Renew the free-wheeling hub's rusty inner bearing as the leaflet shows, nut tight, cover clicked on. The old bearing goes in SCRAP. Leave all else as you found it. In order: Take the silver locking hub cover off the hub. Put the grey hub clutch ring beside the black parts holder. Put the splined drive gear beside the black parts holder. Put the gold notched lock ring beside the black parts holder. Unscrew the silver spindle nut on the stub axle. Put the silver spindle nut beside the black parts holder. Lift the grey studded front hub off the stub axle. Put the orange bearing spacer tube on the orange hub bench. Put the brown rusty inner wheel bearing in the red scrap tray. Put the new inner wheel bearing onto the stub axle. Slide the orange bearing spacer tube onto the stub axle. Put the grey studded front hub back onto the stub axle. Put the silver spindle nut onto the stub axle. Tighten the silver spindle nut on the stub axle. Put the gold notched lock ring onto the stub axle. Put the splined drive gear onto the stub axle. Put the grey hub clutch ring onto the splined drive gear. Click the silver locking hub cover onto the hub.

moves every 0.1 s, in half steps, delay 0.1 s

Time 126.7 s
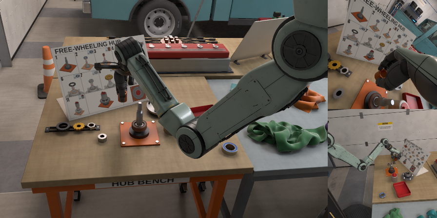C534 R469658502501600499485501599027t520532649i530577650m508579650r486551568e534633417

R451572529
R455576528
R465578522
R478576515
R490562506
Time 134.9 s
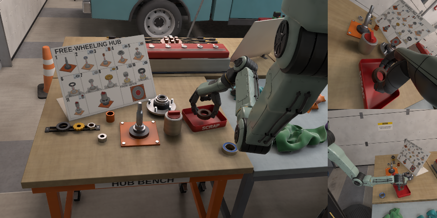C534 R557683515500600500407500537052t520517649i531589650m508589650r486551568e578638424

R502528499
R502512499
R499504498
hold
hold
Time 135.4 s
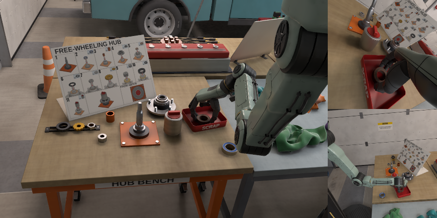C534 R557687515500600500407500537052t520517649i531589650m508589650r486551568e578638424

hold
Rt500509499i500496499m500496499
R500498500t499500500i500499500m500499500
Rt500499500i500501500m500501500
hold
Rt501500500i500501500m500501500
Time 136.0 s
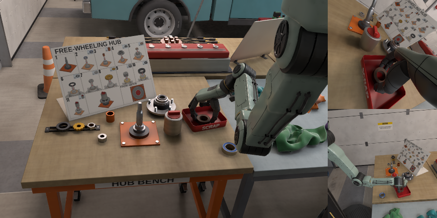C534 R557687515500600500407500537056t520515649i531590650m508591650r486551568e578638424

Rt500499500i500501500m500501500
Rt500496500i500505500m500505500r500500501
Rt500493500i500509500m500509500r500498505
Rt500496500r500499506
Rt500499500r500499506
R500492500i500503500m500502500r500499506
R500462500r500499506
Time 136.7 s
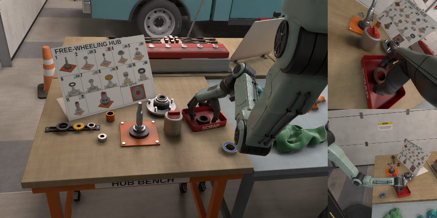C534 R557687515500600500407500537070t520510649i531599650m508600650r486550574e578638424

R502438495500502500500t500501500r500499504
R513442473500510500500
R526458450500520500500r500500501
R533478434500528500500
R533494430498532501500
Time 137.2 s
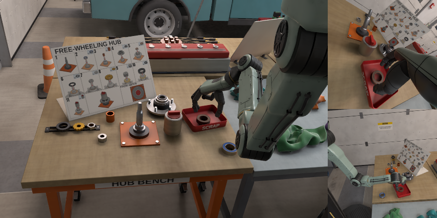C534 R561674508500600501412499547070t520511649i531601650m508601650r486549579e578642414

R532504432498534501500
R531508435497534499500
R531512437497534499500
R531512437500534500500
R534514431500532500500
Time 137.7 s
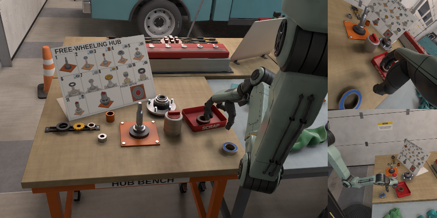C534 R569675491500600500429500571070t520511649i531601650m508601650r486549580e576648395

R535514429497532499500
R534516431497528499500
R528516440499520498500
R517510466499510498500
hold
